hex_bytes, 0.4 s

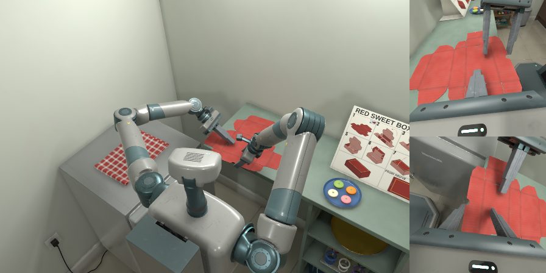R 54 1301 1159, -34 85 41, 49 -21 84, 77. L 17 1298 1271, 68 62 -39, -50 1 -87, 0. Base. Camera 1316, -6 70 71, 100 9 0

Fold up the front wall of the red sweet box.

8958EA6FA8008008006807B580482E800800800FFF800800800
